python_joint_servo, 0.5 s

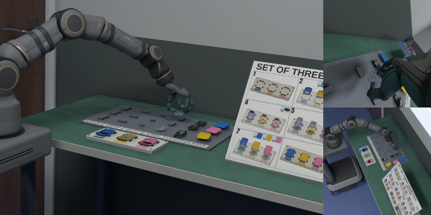R joints 14 54 -17 63 -22 40 64, 588 -302 34, 1 0 -100, 33 -95 0, 14, tips 14 20 91, 14 57 92, 6 37 55. Torso joints 485. Base. Camera -993 -1041 503, 86 44 -25, 47 -88 6
arm.servo_j([0.244, 0.948, -0.289, 1.103, -0.383, 0.704, 1.122])
arm.gripper.move(0.014)
arm.move_thumb(0.014, 0.020, 0.091)
arm.move_index(0.014, 0.057, 0.092)
arm.move_middle(0.006, 0.037, 0.055)
torso.move(0.485)
base.move(0.000, 0.000, 0.000)

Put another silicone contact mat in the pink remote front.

arm.servo_j([0.141, 0.636, -0.485, 1.700, -0.470, 0.492, 1.282])
arm.gripper.move(0.000)
arm.move_thumb(0.015, 0.024, 0.089)
arm.move_index(0.015, 0.051, 0.090)
